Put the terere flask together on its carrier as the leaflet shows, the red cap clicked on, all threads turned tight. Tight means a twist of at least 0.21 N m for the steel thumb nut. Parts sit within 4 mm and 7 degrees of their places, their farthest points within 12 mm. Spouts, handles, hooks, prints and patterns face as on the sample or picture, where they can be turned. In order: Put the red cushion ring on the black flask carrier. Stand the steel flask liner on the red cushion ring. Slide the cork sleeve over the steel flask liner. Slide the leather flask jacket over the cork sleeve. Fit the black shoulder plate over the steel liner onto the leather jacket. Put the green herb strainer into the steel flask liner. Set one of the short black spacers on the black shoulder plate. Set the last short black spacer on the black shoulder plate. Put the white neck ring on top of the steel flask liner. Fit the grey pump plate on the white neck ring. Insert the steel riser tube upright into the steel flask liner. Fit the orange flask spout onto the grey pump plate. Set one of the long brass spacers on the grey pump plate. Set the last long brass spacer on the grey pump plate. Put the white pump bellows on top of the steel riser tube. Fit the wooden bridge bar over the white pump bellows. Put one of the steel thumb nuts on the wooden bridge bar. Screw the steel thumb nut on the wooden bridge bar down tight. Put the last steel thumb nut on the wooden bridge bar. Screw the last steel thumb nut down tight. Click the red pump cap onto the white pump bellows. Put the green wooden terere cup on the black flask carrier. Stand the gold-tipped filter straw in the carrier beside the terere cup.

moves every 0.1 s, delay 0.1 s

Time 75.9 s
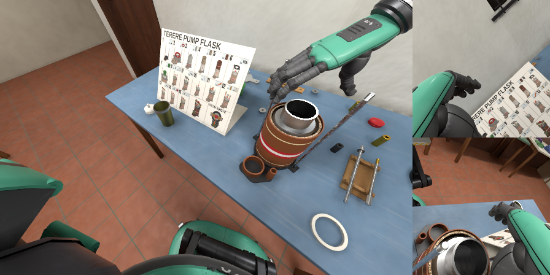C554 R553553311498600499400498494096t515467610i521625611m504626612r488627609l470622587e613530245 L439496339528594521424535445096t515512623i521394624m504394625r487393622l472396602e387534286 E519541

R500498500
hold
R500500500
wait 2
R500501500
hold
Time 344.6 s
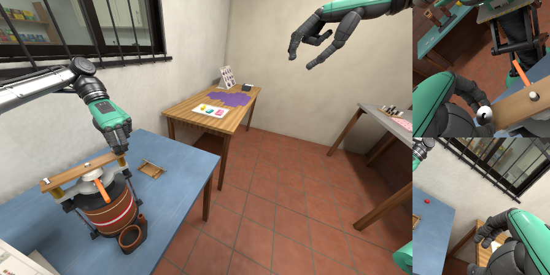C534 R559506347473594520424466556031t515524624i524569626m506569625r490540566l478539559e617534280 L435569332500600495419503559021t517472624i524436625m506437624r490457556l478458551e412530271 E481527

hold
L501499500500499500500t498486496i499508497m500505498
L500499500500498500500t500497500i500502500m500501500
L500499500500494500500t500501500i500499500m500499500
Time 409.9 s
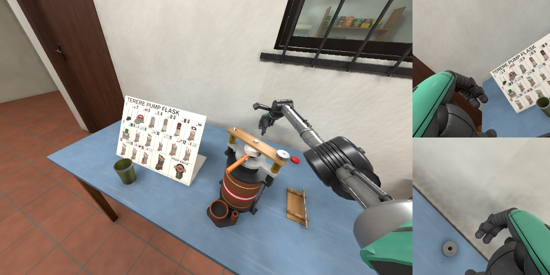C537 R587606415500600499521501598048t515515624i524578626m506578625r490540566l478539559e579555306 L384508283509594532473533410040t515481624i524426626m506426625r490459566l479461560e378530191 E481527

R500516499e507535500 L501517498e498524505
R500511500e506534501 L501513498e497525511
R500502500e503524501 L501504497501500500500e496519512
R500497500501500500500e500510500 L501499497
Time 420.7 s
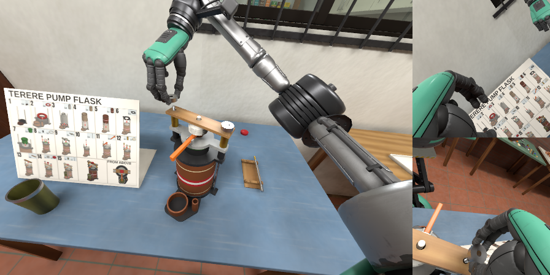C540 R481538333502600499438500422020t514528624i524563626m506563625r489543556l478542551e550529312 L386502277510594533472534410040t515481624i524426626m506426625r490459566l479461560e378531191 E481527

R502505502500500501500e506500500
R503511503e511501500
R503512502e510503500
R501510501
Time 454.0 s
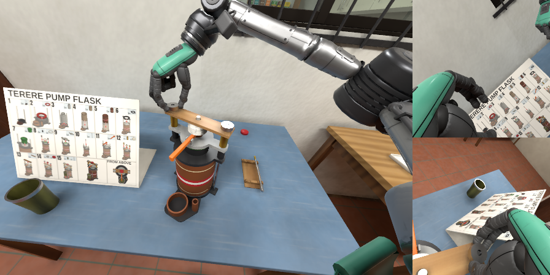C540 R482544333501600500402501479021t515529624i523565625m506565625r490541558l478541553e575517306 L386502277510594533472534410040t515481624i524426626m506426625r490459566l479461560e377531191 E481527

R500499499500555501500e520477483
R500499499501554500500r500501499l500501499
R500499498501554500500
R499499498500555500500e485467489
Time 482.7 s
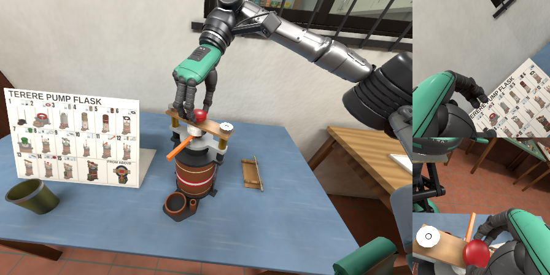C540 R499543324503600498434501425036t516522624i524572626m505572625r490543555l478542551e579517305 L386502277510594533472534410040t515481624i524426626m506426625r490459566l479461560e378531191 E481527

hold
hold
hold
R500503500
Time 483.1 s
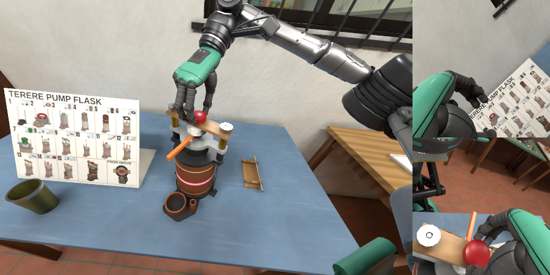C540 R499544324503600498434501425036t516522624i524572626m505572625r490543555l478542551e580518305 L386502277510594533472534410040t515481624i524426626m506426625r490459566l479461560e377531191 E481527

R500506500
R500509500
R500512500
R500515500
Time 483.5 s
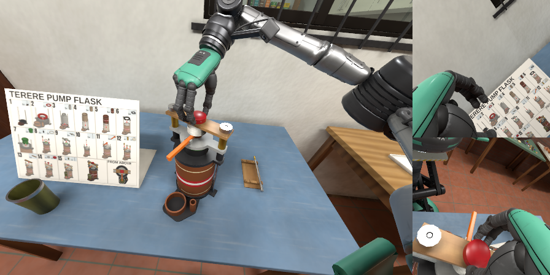C540 R499545324502600499434500425036t516521624i524571625m505572625r490543555l478542551e580519306 L386502277509594533472534410040t515481624i524426626m506426625r490459566l479461560e377531191 E481527

R500516501
R501513501
hold
hold
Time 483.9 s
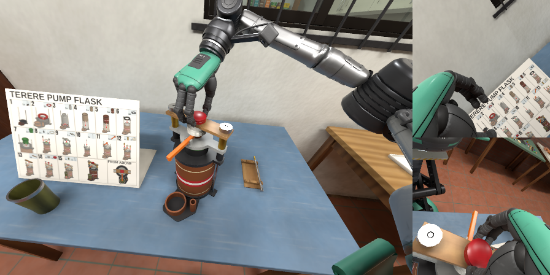C540 R499546324501600499434500425034t516521624i524570625m505570623r490543555l478542551e580519306 L386502277509594533472534410040t515481624i524426626m506426625r490459566l479461560e377531191 E481527

hold
R500509501
R500506501
R500503501500500499500
R500500500e502496498
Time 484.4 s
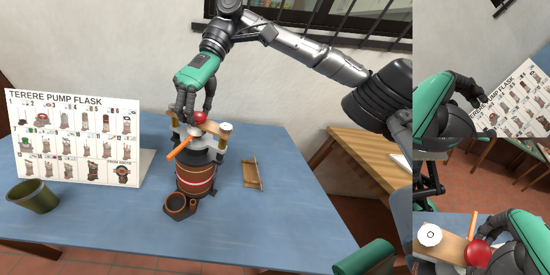C540 R499546324502600498434500425034t516521624i524570625m505570624r490543555l478542551e580519306 L386502277509594533472534410040t515481624i524426626m506426625r490459566l479461560e377531191 E481527

R500497500
R500495499500500500500
R500495499
hold
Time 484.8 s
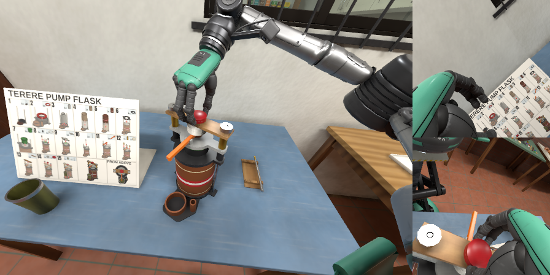C540 R499545323502600498434500425034t516521624i524570625m505570624r490543555l478542551e580518305 L386502277510594533472534410040t515481624i524426626m506426625r490459566l479461560e377531191 E481527

hold
R500501499t503537487m500483494
R500503500
R500503500
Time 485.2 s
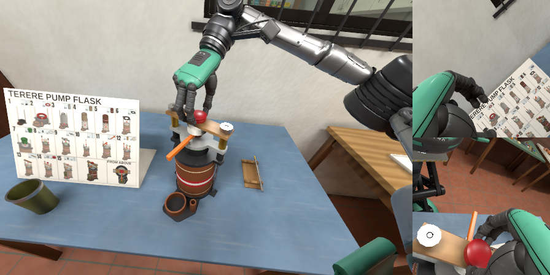C540 R499545323502600498434500425034t516521624i524570625m505570624r490543555l478542551e580518305 L386502277510594533472534410040t515481624i524426626m506426625r490459566l479461560e377531191 E481527

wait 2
Rt501519495i498491498m501491497
R500500500t500499500i500499500m500499500
Ri500501500m500501500
R500498500t500499500i500502500m500502500
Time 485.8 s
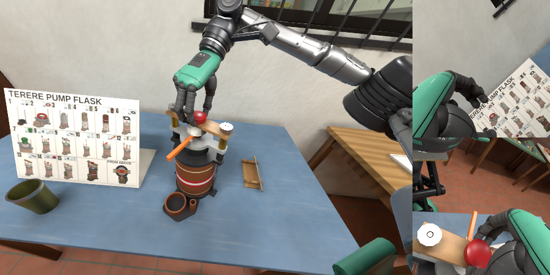C540 R499546323502600498434500425036t516520624i524571625m505571625r490543555l478542551e580518305 L386502277510594533472534410040t515481624i524426626m506426625r490459566l479461560e377531191 E481527

R500490500i500502500m500502500
R500481499t500499500i500503500m500502500
R500476499t500493500i500509500m500509500r500499504l500499503
R500477499m501509500
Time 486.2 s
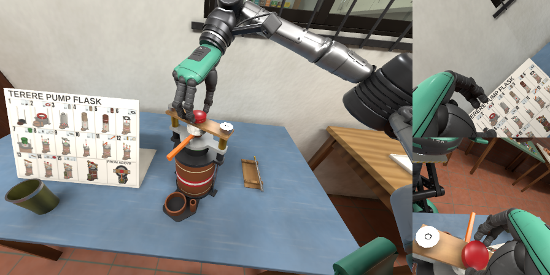C540 R498542323502600498434500425041t516518624i524574625m505573625r490543555l478542551e579517305 L386502277509594533472534410040t515481624i524426626m506426625r490459566l479461560e377531191 E481527

R500485500t499495500i499505500m501506500r500498506l501498506
Rt499499500r500499504l500499503
Rr500500504l500500503
Rr500500502l500500502
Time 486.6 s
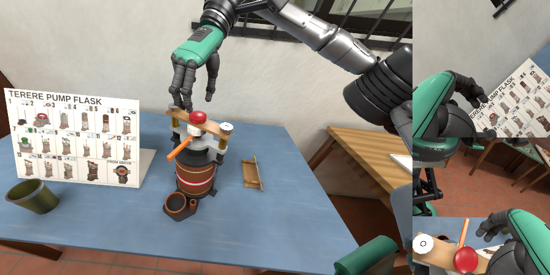C540 R498535323502600498434500425055t515511624i524581625m506582625r490541562l478540556e578515305 L386502277510594533472534410040t515481624i524426626m506426625r490459566l479461560e378531191 E481527

R502500500500501501500r500500502 L500501500t500503500i500497500m500497500
R508496501500505501500r500500502e510497496 L500509502501504503500t500508500i500492500m500491500
R516491503499511502500r500500502l501500501e520498492 L501521506502510506500t500513500i500487500m500487500
R529484505498518504500e534501485 L501536510504516510500t500516500i500484500m500484500
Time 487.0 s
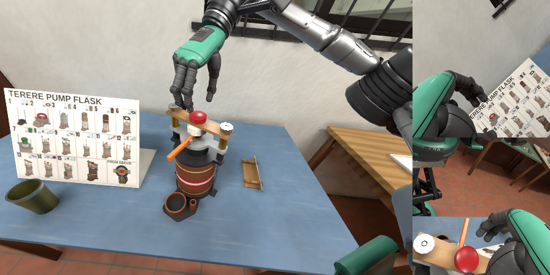C540 R500535324501600498432500427055t515512624i524581625m506582625r490541565l478540558e580515304 L386503277509594533470534411047t515484624i524422626m506422625r490459566l479461560e378531189 E481527

R539480507498525506500r500499501e545505478 L502548513505521513500t500512500
R546477508498529507500l500499501e549508472 L502555515506525515500t500507500
R547476508498530507500e546509469 L501558516507526516500m500498500
R547476507498530507500e541511468 L500560515508526516500i500499500
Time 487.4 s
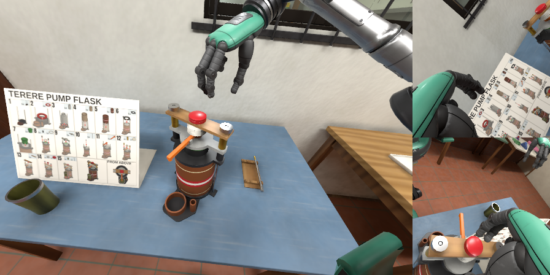C540 R514527326492600497412492453055t515512624i524581625m506582625r490540566l479540559e596516296 L386522283503593537440531426078t515500624i524407626m506407625r490459566l479461560e381528179 E481527

R546475507499530507500e536510467 L500560515509526516500
R547476507499530507500 L500560515509526516500
R547476507500531507500 L501560515509526515500
R547476507500531507500 L501560514510526514500
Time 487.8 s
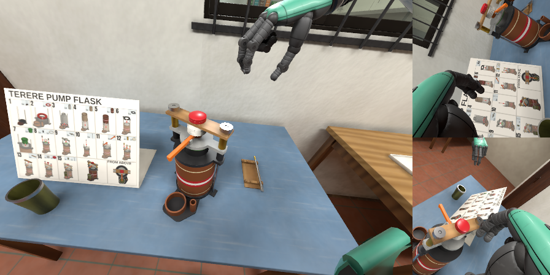C540 R533517330481598501402481496055t515512624i524581625m506582625r490540566l479539560e612521282 L386547289499588548412521458080t515501624i524406626m506406625r490459566l479461560e381529180 E481527

R546476507501530507500 L501560514510525514500
R544476506502529507500 L500558513509523513500
R541478506502527506500 L500555511508520511500
R532484504501521504500 L500543506505513507500
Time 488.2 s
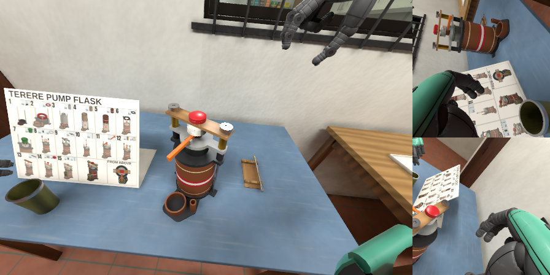C540 R552507333473595513412470538055t515512624i524581625m506582625r490540566l479539560e620527271 L387573295502580559400506495080t515501624i524406626m506406625r490459566l479461560e378535188 E481527

R522489503501515503500 L500530503503506503500
R511494501 L500515501
R503498500500502500500
hold
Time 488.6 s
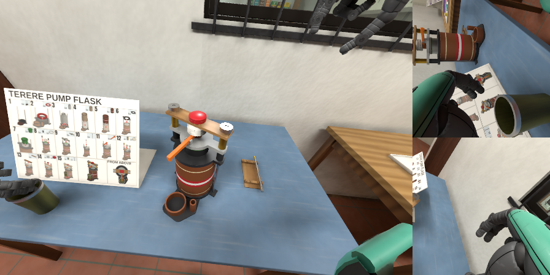C540 R563502335472594521425465556055t515512624i524581625m506582625r490540566l479539560e622529267 L387586297505577563400500508080t515501624i524406626m506406625r490459566l479461560e377538192 E481527

hold
hold
R500499500
L499499499
hold
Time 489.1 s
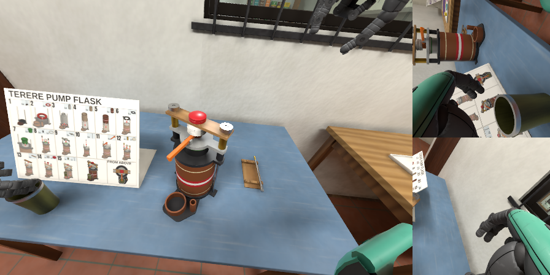C540 R563502335473594520425466557055t515512624i524581625m506582625r490540566l479539560e622529267 L387586297505577563400500508080t515501624i524406626m506406625r490459566l479461560e377538191 E481527

hold
hold
L500509502
L500519503
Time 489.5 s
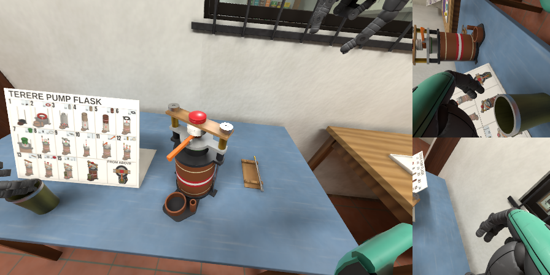C540 R563502335473594520425466556055t515512624i524581625m506582625r490540566l479539560e622529267 L387586297505577563400500508080t515501624i524406626m506406625r490459566l479461560e377538191 E481527

L500523502
L499521501
L500519500500499501500
L500516500
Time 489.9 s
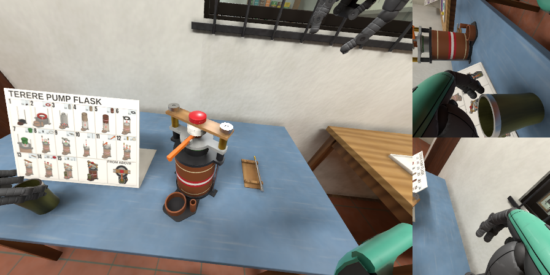C540 R563502335473594520425466556055t515512624i524581625m506582625r490540566l479539560e622529267 L387596298505577563400500508080t515501624i524406626m506406625r490459566l479461560e377540193 E481527

L500509499
hold
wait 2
Lt500496500i500504500m500505500
hold
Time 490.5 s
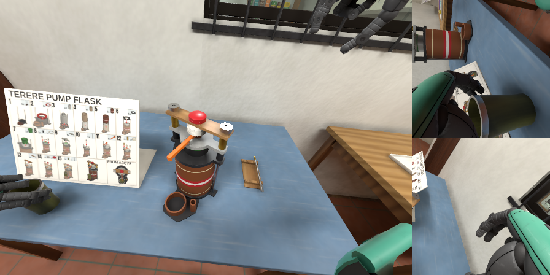C540 R563502335473594520425466556055t515512624i524581625m506582625r490540566l479539560e622529267 L387599298504577563400499507080t515501624i524406626m506406625r490459566l479461560e377541193 E481527

Lt500496500m500505500
Lt500496500i500504500m500505500
Lt500496500m500505500
Lt500496500i500504500m500505500
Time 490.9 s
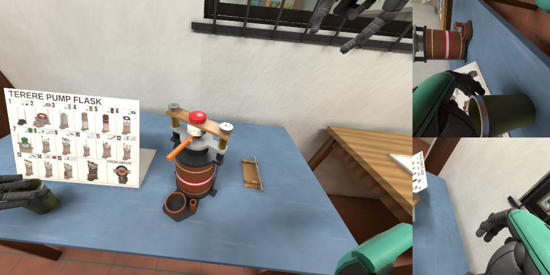C540 R563502335473594520425466556055t515512624i524581625m506582625r490540566l479539560e622529267 L387599298504577563400499507069t515496624i524410626m506412625r490459566l479461560e377541193 E481527

Lt500496500i500504500m500505500
Lt500496500i500504500m500505500
L500500500t500496500i500504500m500501500
Lt500501500i500504500m500499500
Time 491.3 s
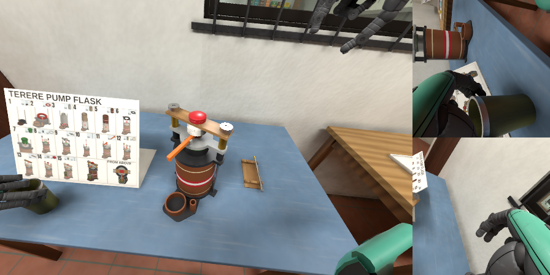C540 R563502335473594520425466556055t515512624i524581625m506582625r490540566l479539560e622529267 L387599298504577563400499507060t515492624i524416626m506418625r490459566l479461560e377541193 E481527

Li500505500
Lt500492500i500503500m500505499l500500499
Lt501482498i500505499m500509498r500500497l500500497
Lt502475497i499508499m500511498
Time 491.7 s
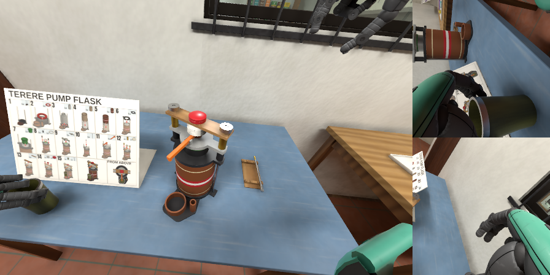C540 R563502335473594520425466556055t515512624i524581625m506582625r490540566l479539560e622529267 L387599298504577563400499507059t515492624i524419626m506418625r490459566l479461559e377541193 E481527

Lt502477497i499509499r500500497l501500497
Lt501477497i499512499m500513498r500500497l501499498
L500494500l501499498
L500485500r500500497l500500498
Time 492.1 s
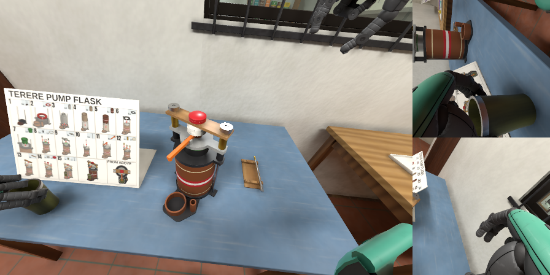C540 R563502335473594520425466556055t515512624i524581625m506582625r490540566l479539560e622529267 L387599298504577563400499507056t515489624i524418625m506418625r490459562l479460556e377541193 E481527

L500478500
L500475500r500500497l500500498
L500480500
L500490500
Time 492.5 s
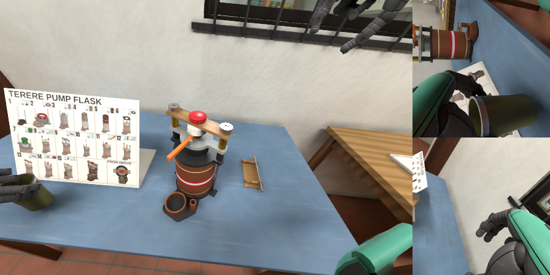C540 R563502335473594520425466556055t515512624i524581625m506582625r490540566l479539560e622529267 L387592298504577563400499507056t515490624i524419625m506419625r491460559l479460553e377539192 E481527

Lr499499499l500499499
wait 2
Lr500499499l500499499
hold
L501500500
hold
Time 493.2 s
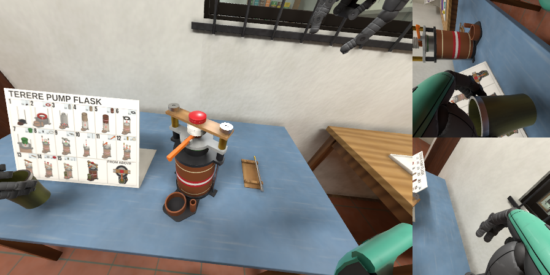C540 R563502335473594520425466556055t515512624i524581625m506582625r490540566l479539560e622529267 L387589298504577563400499507056t515490624i524419625m506419625r490458556l478458551e377539192 E481527

hold
hold
L510498498500503500500
L522497496500506500500
L536496493500510500500
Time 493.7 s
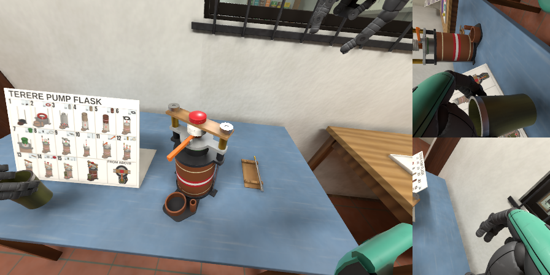C540 R563501335473594520425466556055t515512624i524581625m506582625r490540566l479539560e622529267 L390589297506577563400499510056t515490624i524419625m506419625r490458556l478458551e377539192 E481527

L548494492500514500500
L556493491501516500500
L559493491501516500500
L559494491500516500500
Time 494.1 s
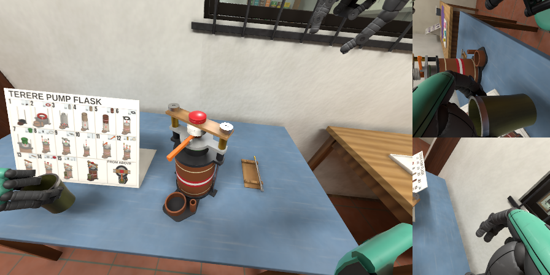C540 R563502335473594520425466556055t515512624i524581625m506582625r490540566l479539560e622529267 L411587294518577561404499529056t515490624i524419625m506419625r490458556l478458551e377539192 E481527

L559493491500516499500
L558493491500516499500e498507519
L558494491500516500500e499509525
L559494491500516500500
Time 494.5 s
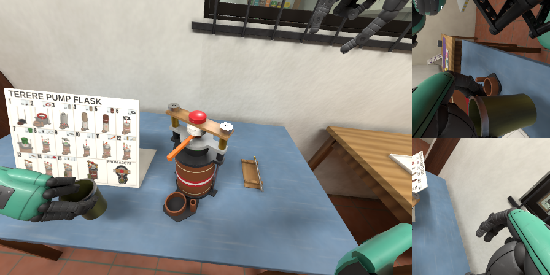C540 R563501335473594520425466556055t515512624i524581625m506582625r490540566l479539560e622529267 L436584290532577556414499550056t515490624i524419625m506419625r490458556l478458551e377542198 E481527

L560495490500516499500
L559495490500516499500
L558495492500516500500
L552497499500514500500e512515548
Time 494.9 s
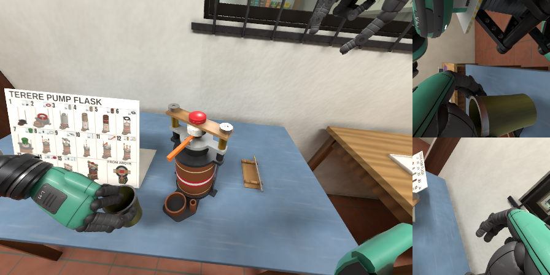C540 R563502335473594520425466556055t515512624i524581625m506582625r490540566l479539560e622529267 L462582286544577547428499569056t515490624i524419625m506419625r490458556l478458551e378549213 E481527

L545501507500510499500e514512545
L532504515500505499500
L520506519
L514507521
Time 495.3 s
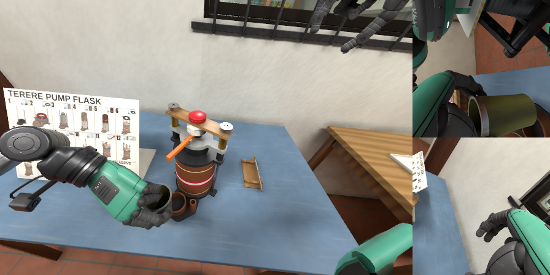C540 R563501335473594520425466556055t515512624i524581625m506582625r490540566l479539560e622529267 L479583289550577541437500578056t515490624i524419625m506419625r490458556l478458551e383555231 E481527

L512508521
L511507519
L510506517
L506503510t502477497r500499499
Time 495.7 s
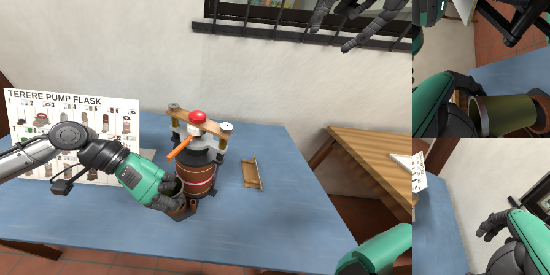C540 R563501335473594520425466556055t515512624i524581625m506582625r490540566l479539560e622529267 L484586298550577541437500577056t515490624i524419625m506419625r490458556l478458551e389558240 E481527

hold
hold
hold
hold
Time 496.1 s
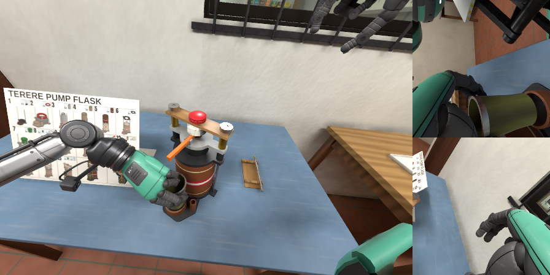C540 R563501335473594520425466556055t515512624i524581625m506582625r490540566l479539560e622529267 L485587299550577541437500577056t516490624i524419625m506419625r490457556l478458551e391559243 E481527

L499505501
L498511502
L498512502
L499509501
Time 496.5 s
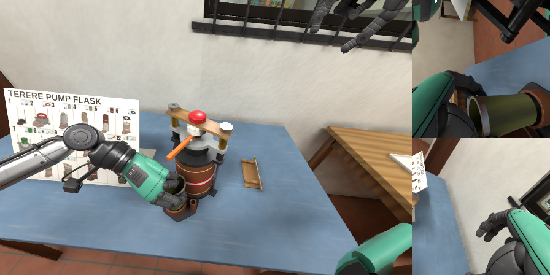C540 R563501335473594520425466556055t515512624i524581625m506582625r490540566l479539560e622529267 L484590300550577541437500577056t516490624i524419625m506419625r490457556l478458551e391560242 E481527

hold
hold
hold
L500505499
L500511499501500500500e499501498
